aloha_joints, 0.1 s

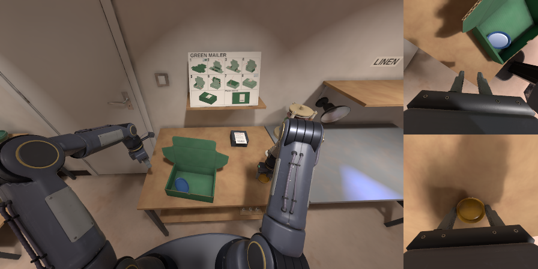R joints 12 46 -32 94 11 34 -24, 429 -443 16, 0 0 -100, -30 -95 0, 67. L joints 8 37 9 86 -18 62 -53, 515 215 169, -5 -17 -98, -88 -46 13, 30. Torso joints 487. Base. Camera 56 -12 767, 73 -10 -68, -13 -99 0
[0.145, 0.643, 0.159, 1.501, -0.312, 1.076, -0.925, 0.28, 0.211, 0.806, -0.559, 1.640, 0.185, 0.586, -0.421, 0.61, 0.487, 0.000, 0.000, 0.000]

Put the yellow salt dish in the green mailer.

[0.145, 0.644, 0.158, 1.502, -0.312, 1.073, -0.925, 0.28, 0.122, 0.743, -0.620, 1.681, 0.188, 0.631, -0.404, 0.55, 0.488, 0.000, 0.000, 0.000]
